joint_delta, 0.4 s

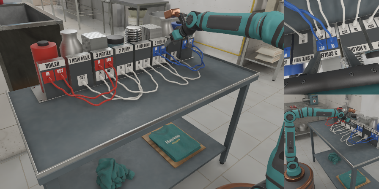R joints -13 1 96 13 36 -18, 810 200 211, 68 29 -68, -40 92 -1, 62. Camera -304 638 568, 84 -21 -51, -23 -97 2

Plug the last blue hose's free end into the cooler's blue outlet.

R494462491463593539508
